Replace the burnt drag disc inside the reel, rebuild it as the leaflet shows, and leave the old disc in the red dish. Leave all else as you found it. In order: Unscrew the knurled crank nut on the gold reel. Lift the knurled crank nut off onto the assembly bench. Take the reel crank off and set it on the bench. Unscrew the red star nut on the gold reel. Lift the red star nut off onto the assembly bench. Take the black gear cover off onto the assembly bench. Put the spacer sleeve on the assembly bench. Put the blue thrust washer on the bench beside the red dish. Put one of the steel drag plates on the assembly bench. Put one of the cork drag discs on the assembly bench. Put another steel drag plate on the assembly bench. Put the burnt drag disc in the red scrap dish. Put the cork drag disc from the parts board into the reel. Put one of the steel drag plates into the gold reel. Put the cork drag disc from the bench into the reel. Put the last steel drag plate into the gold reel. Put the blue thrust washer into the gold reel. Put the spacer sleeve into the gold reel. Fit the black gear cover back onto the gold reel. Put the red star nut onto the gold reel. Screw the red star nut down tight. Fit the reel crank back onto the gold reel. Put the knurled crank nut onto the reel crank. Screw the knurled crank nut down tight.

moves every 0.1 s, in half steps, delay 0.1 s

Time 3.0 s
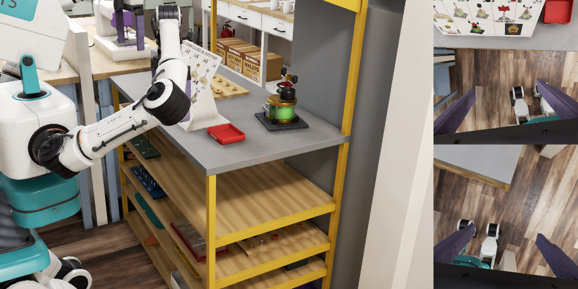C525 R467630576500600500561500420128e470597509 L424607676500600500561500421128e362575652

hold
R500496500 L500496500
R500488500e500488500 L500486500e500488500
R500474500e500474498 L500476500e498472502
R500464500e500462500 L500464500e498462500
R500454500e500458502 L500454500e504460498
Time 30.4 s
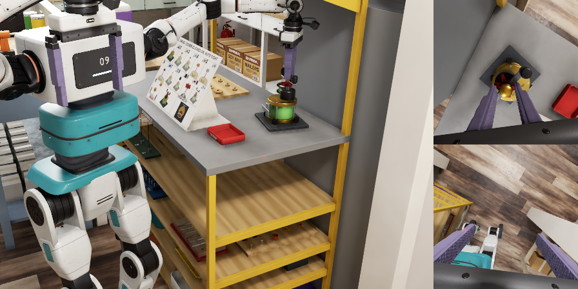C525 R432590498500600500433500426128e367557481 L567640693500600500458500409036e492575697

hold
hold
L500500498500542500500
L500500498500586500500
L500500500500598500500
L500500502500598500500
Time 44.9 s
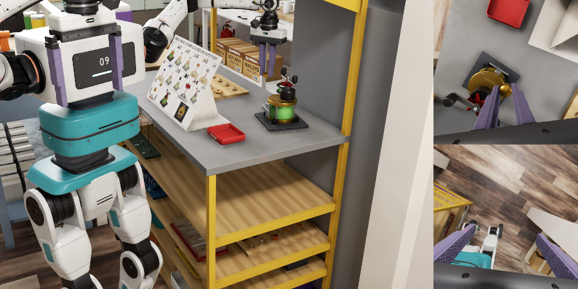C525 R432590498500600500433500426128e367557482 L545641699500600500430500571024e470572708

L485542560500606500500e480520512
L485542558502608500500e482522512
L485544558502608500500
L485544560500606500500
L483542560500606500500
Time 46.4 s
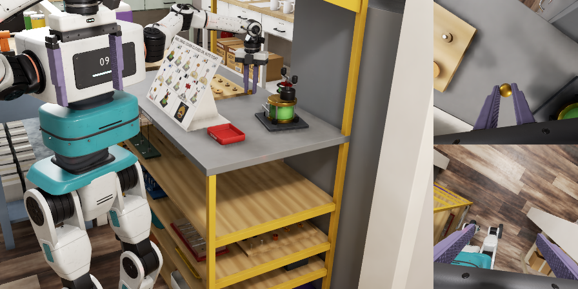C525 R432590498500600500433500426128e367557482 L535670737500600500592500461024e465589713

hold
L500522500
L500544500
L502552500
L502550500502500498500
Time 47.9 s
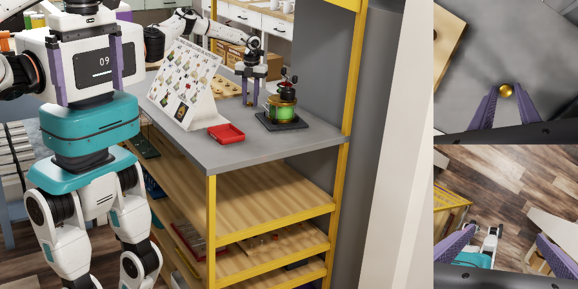C525 R432590498500600500433500426128e367557482 L535682737500600500592500462036e467592713

L500436500e488488504
L502424494
L506438470500496500500
L513458446500490502500
L517464436500484502500
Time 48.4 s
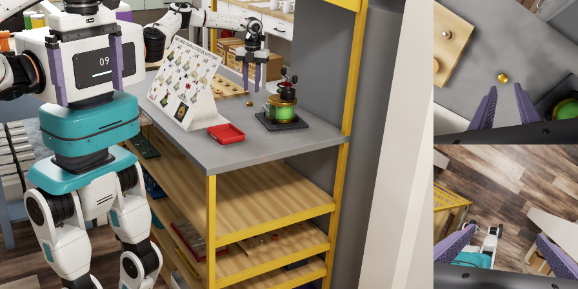C525 R432590498500600500433500426128e367557482 L536665731500600501594500465036e464586713

L519462438498480500500
L515458440498480500500
L515456440498480500500
L517456440500480500500e510494496
L517456440500480500500
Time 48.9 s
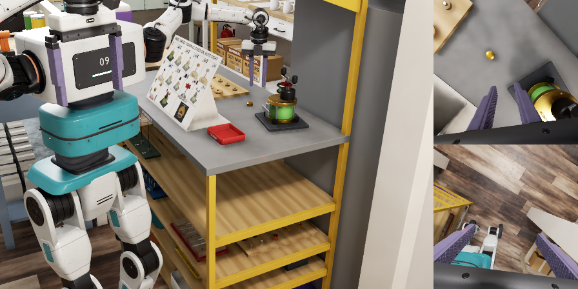C525 R432590498500600500433500426128e367557482 L540655716500600501598500482036e465582712

L515454442498480500500
L515454442498480500500
L517456442498480500500
L519456442500480500500
L531454442500480500500
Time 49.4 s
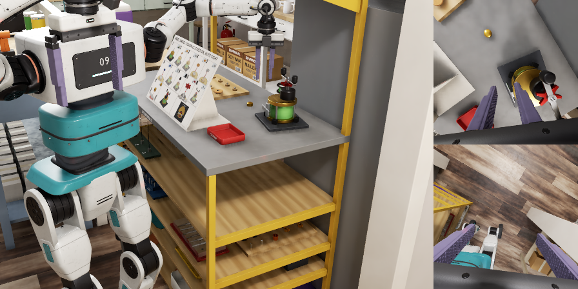C525 R432590498500600500433500426128e367557482 L545641698500600501600500504036e471580710

L547454449500480500500
L572468475500480500500e578530467
L588486501500482500500
L576498511498484500500
L552502513500486500500
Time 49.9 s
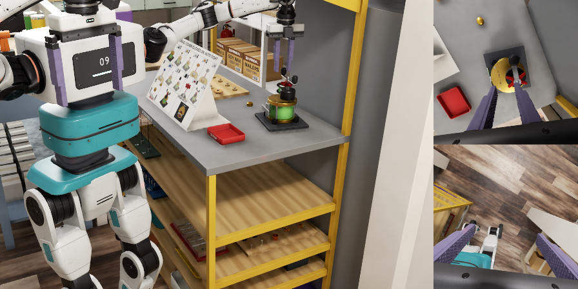C525 R432590498500600500433500426128e367557482 L564633692499600499598501522036e492588700

L526500510
hold
L502500504
hold
L502504500
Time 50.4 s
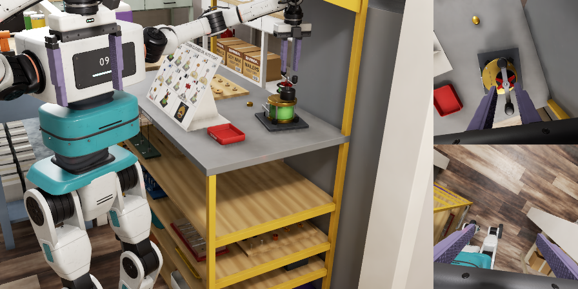C525 R432590498500600500433500426128e367557482 L567633693500600500597500525036e496590697

L500516500
L500528500
L500532502
L500532500
L500526500
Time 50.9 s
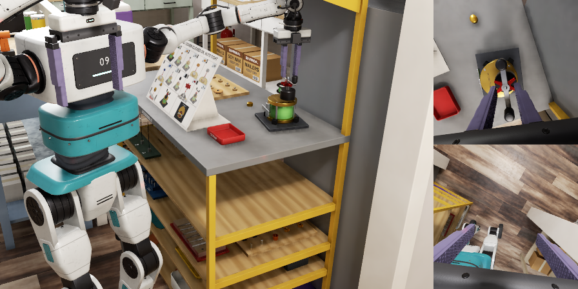C525 R432590498500600500433500426128e367557482 L567641693500600500597500525036e494589699

L500518500
L500510500
hold
hold
L500500500500498500464
hold
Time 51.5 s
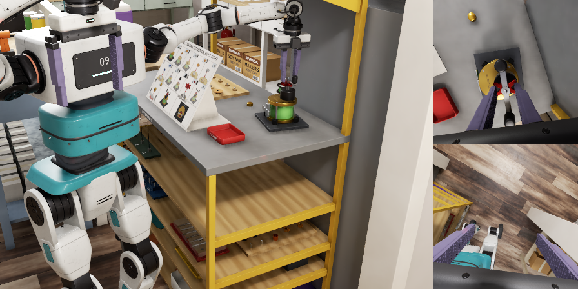C525 R432590498500600500433500426128e367557482 L567643693500600500597500525036e493588699

L500500500500500500500
hold
hold
hold
hold
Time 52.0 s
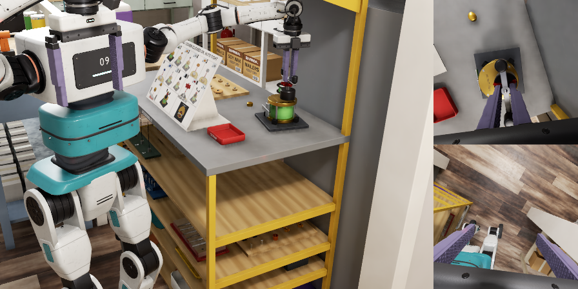C525 R432590498500600500433500426128e367557482 L567643693500600500597500525017e493588699

hold
L500480500
L500460500
L500458500
L500466496500502500500
L500480468500518500500
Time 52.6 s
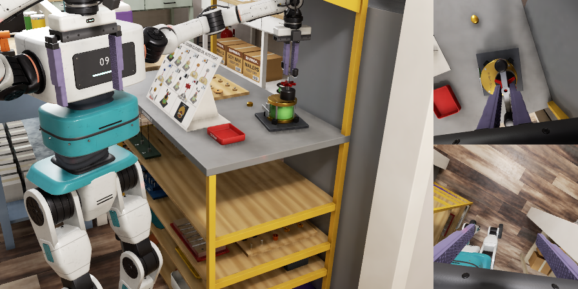C525 R432590498500600500433500426128e367557482 L567635693500600500597500525017e495590697

L501490438500536500500
L501498414500550500500
L501508404500562500500
L501536414500566500500
L501566430498566502500
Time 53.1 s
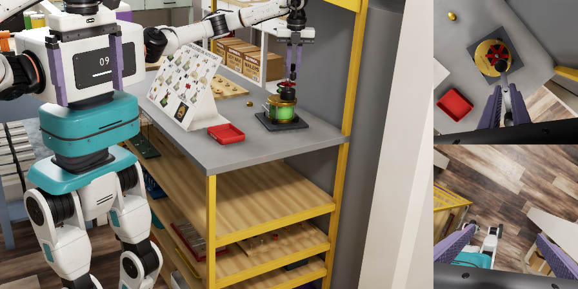C525 R432590497500600500433500426128e367557482 L567635673501600501598499481017e499593694

L501588452498566502500
L500600470498566500500
L500600478498566500500
L500596478500564500500
L500576482500556498500
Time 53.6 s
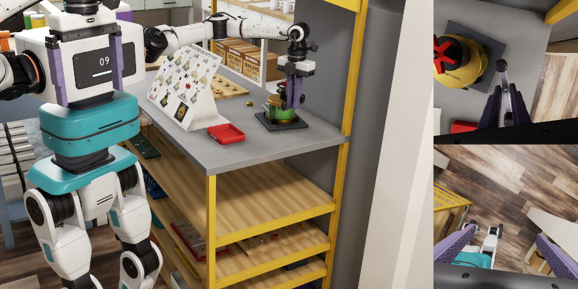C525 R432590498500600500433500426128e367557482 L567661662500600500567500426017e499594694

L500552488500542498500
L500524496500522500500
hold
hold
hold
L500500500
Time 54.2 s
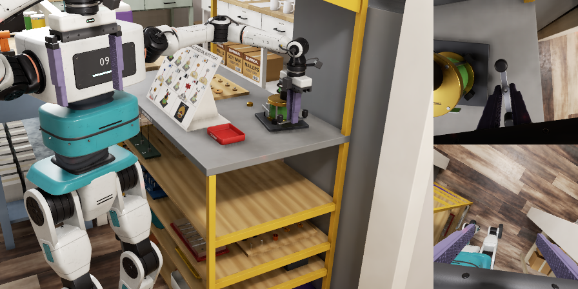C525 R432590498500600500433500426128e367557482 L568671660500600500546500411017e500596693

L500504500
L498522500
L498540500
L500550500
L500552500
L500540500
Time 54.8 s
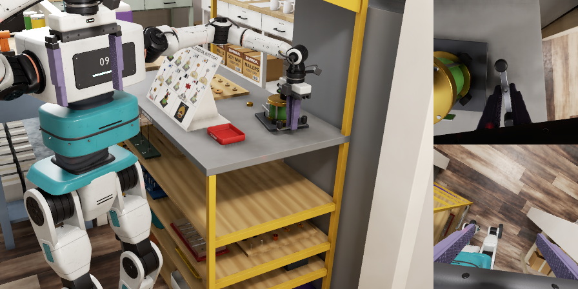C525 R432590498500600500433500426128e367557482 L567678660500600500546500411017e501597692

L500522500500500500517
L500508500
hold
L500500500
hold
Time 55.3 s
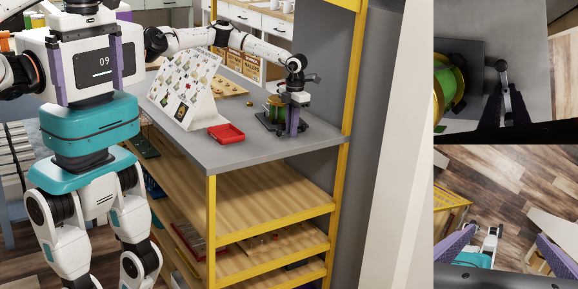C525 R432590498500600500433500426128e367557482 L567685660500600500546500411023e502599692

hold
L500496500
L500480500
L500460498
L500434500
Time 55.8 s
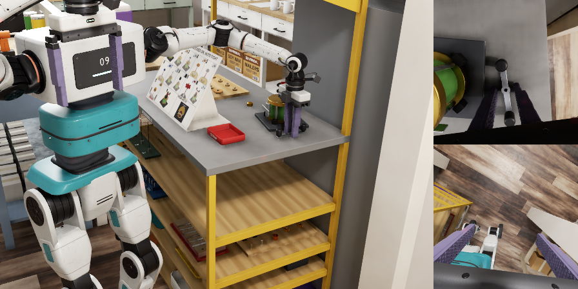C525 R432590498500600500433500426128e367557482 L567683660500600500546500411034e502598692

L500414502500502500535
L500406510500504500500
L500406518500506500500
L500406522500508500500
L500408524500510502500
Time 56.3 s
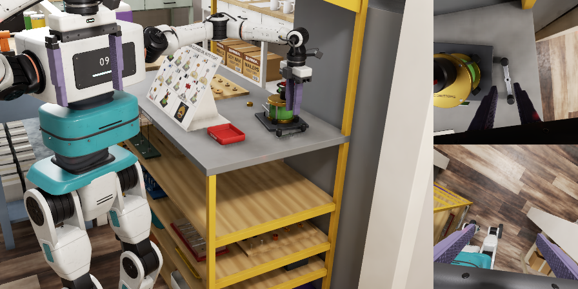C525 R432590498500600500433500426128e367557482 L567660662501600500543500410034e499593694

L500410528500510502500
L500416534500510500500
L499438556500512500500
L499464578500512502500
L499488590502510502500e484488514
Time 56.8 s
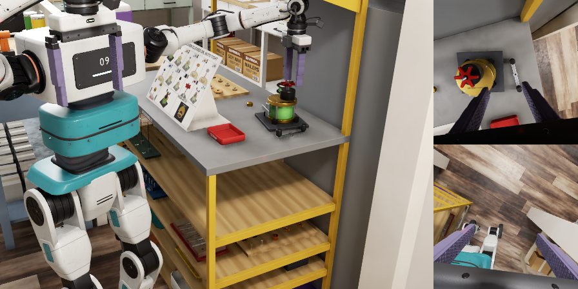C525 R432590497500600500433500426128e367557482 L567636672501600499534499406069e499592695

L499502590502510500500e482484516
L499506570500510498500e482490516
L499504548500506498500e492494508
L502502524502502500500e500496500
hold
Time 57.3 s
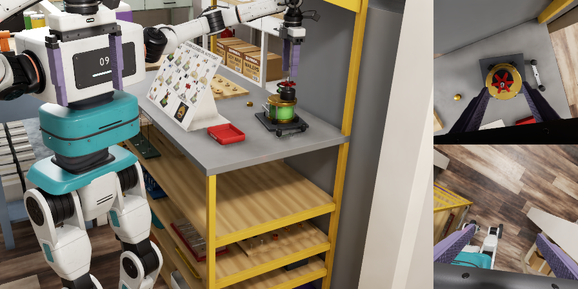C525 R432590498500600500433500426128e367557482 L567635693500600499525499403069e495589698

L500502500
hold
hold
L500518498
L500534498
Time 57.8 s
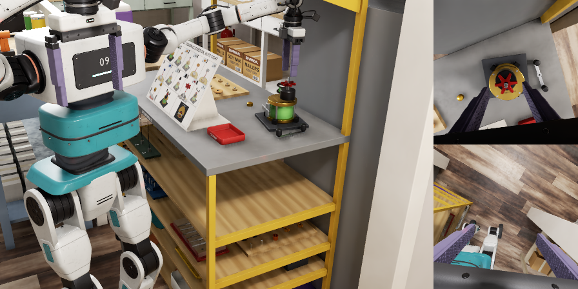C525 R432590498500600500433500426128e367557482 L567636694500600500525500403069e495589698

L500542500
L500542502
L500532500
L500520500
L500510500
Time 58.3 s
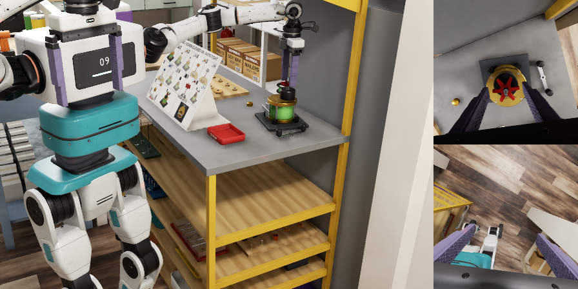C525 R432590498500600500433500426128e367557482 L567646693500600500525500403069e492587699

hold
hold
L500498500500500500460
L500498500500500500460
L500500500500500500460
hold
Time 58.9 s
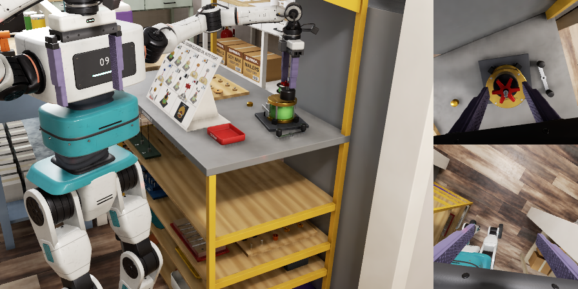C525 R432590498500600500433500426128e367557482 L567647693500600500525500403069e492587700

L500500500500500500490
L500500500500500500490
L500500500500494500490
L500500500500456500500
L500500500500416500500
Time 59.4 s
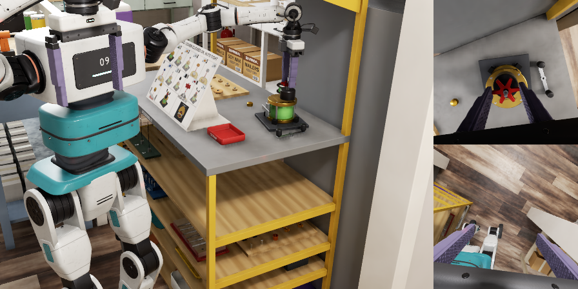C525 R432590498500600500433500426128e367557482 L567647693500600500538500408055e492587700

L500500500500398500500
L500500500500396500500e502502500
L500500500500396500500
L500500498500396500500
L500500498500396500500
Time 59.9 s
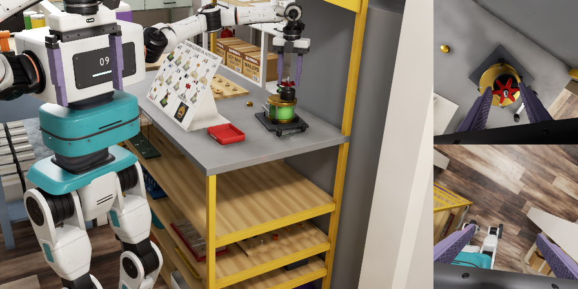C525 R432590498500600500433500426128e367557482 L567647693500600500596500472055e492587700

L500500498500398500500
L500500498500398500500e502506500
L500500498500396500500
L500500498500396500500
L500500498500396500500
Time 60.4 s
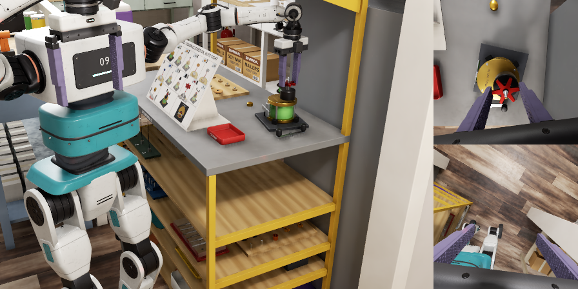C525 R432590498500600500433500426128e367557482 L567647693500600500576500566055e492587700

L500500498500398500500
L500500498500398500500
L500500500500396500500
L502500500500396500500
L502500500500396500500e504504498
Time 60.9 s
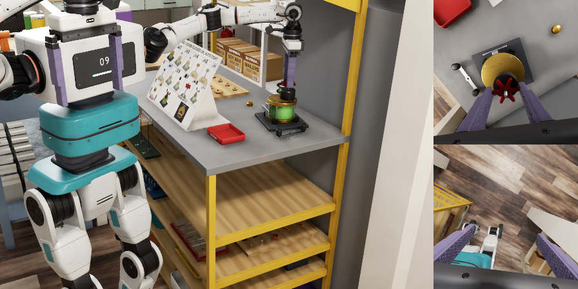C525 R432590498500600500433500426128e367557482 L567647693500600500476500597055e493587699

L502500498500396500500
L502500500500398500500
L500500500500398500500
L502500500500396500500
L502500500500396500500e502506500
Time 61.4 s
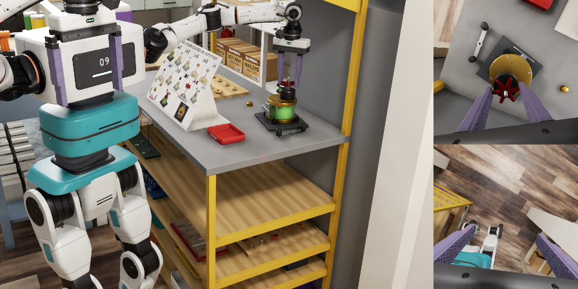C525 R432590498500600500433500426128e367557482 L567647693500600500409500542055e492587699

L502500500500396500500
L502500500500398500500
L500500500500398500500
L500500500500396500500
L500500500500396500500
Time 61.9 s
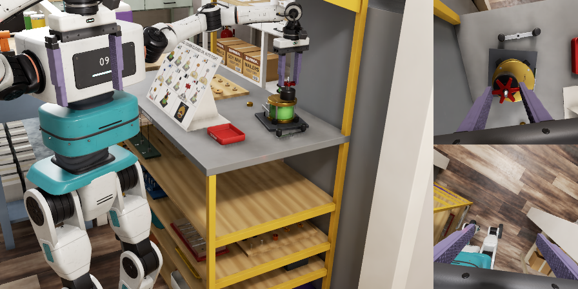C525 R432590498500600500433500426128e367557482 L567647693500600500421500438055e492586699

L500500500500404500514
L500500500500442500500
L500500500500480500500
hold
hold
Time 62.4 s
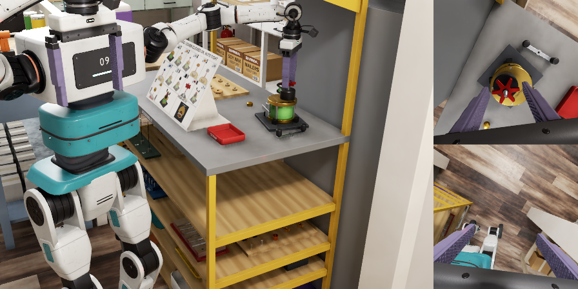C525 R432590498500600500433500426128e367557482 L567647693500600500458500409069e492586699

hold
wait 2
L500500500500546500500e504510500
L502500500500594500500
L502502500500608500500
L498502500500608500500
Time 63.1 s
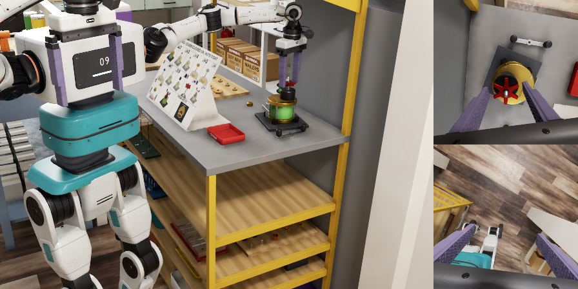C525 R432590498500600500433500426128e367557482 L567647693500600500422500438069e493587699

L498500500500608500500
L500498500500608500500
L502500500500608500500
L500500500500608500500
L500500500500608500500
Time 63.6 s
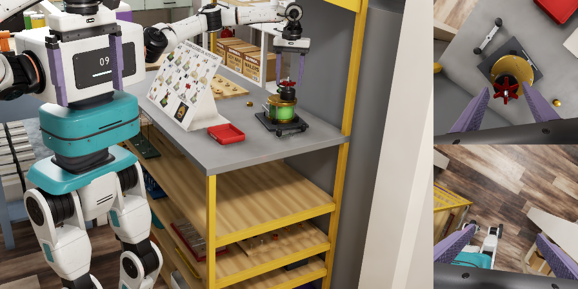C525 R432590498500600500433500426128e367557482 L567647693500600500407500536069e493587699

L500500500500608500500
L500500500500608498500e496504504
L500500500500608498500
L500500500500608500500
L500500500500608500500
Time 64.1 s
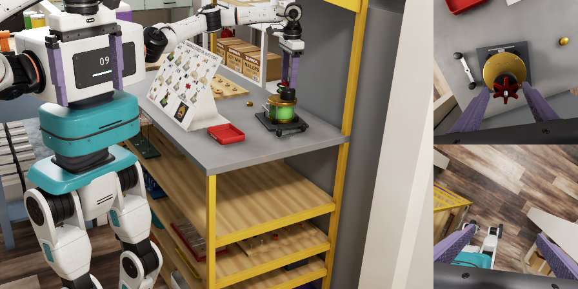C525 R432590498500600500433500426128e367557482 L567647693500600500485500599069e492587700

L500500500500608500500
L500500500500608500500
L500500500500608500500
L500500500500608500500
L500500500500608500500
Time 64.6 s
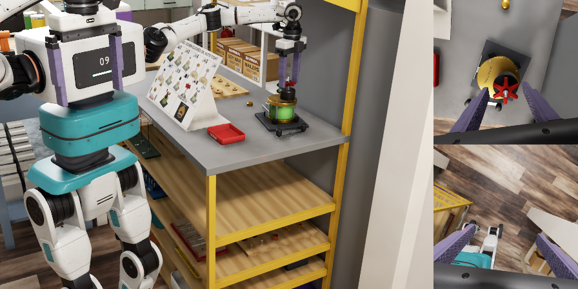C525 R432590498500600500433500426128e367557481 L567647693500600500578500563069e492587700

L500500500500600500500
L500500500500562500500
L500500500500522500500
Le502510500
L500500500500498502460
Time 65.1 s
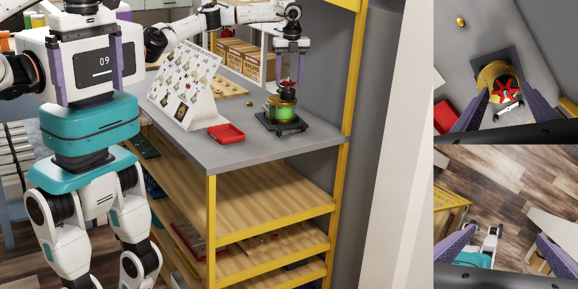C525 R432590498500600500433500426128e367557482 L567647693501600500600499508069e492587700

L500500500500498502460
L500500500500500500460
L500500500500500498460
L500500500500500500490
L500500500500500500490
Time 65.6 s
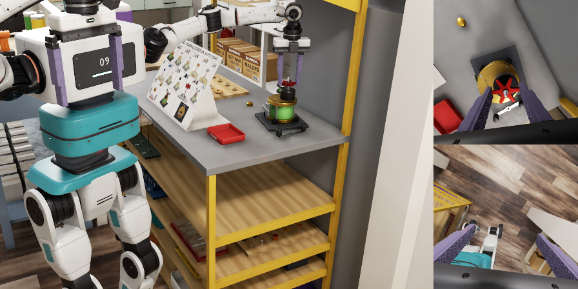C525 R432590498500600500433500426128e367557482 L567647693499600500600501508055e493588699

L500500500500492498490
L500500500500454500500
L500500500500412500500
L500500500502394498500
L500500500502392500500
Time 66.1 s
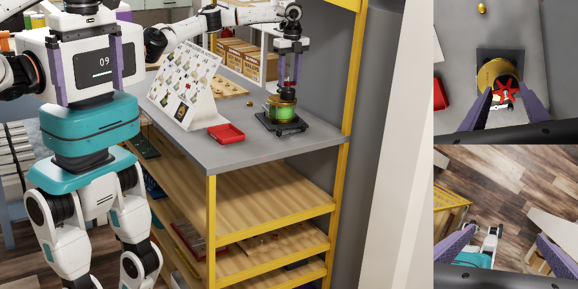C525 R432590498500600500433500426128e367557482 L567647693500600500580500560055e493588699

L500500500500392500500
L500500500500392498500
L500500500502392500500
L500500500502392500500
L500500500502392500500e502506500
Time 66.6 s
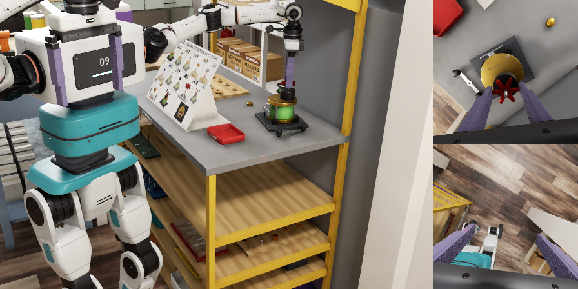C525 R432590498500600500433500426128e367557482 L567647693500600500499500600055e493587699

L500500500500392500500
L500500500502392500500
L500500500502390500500
L500500500500390500500
L500500500500392500500
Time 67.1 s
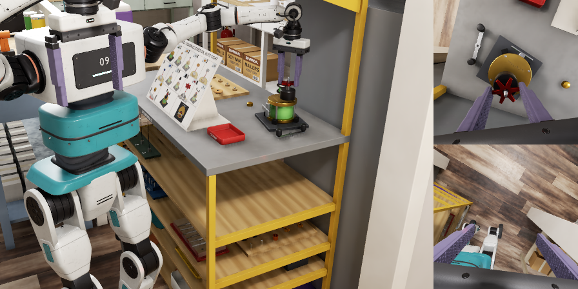C525 R432590498500600500433500426128e367557482 L567647693500600500412500548055e492587699

L500500500500392500500
L500500500500392500500
L500500500500392500500e504508500
L500500500500392500500
L500500500500392500500
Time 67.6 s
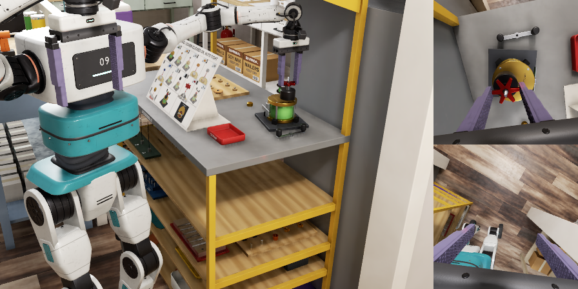C525 R432590498500600500433500426128e367557482 L567647693500600500420500440055e492587700

L500500500500398500514
L500500500500438500500
L500500500500480500500
hold
hold
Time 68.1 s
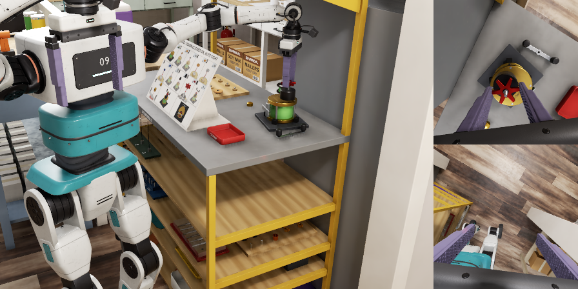C525 R432590498500600500433500426128e367557482 L567647693500600500457500410069e492587700

hold
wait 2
L502500500500544500500
L502500500500590500500
L500500500500604502500
L500500500500604500500
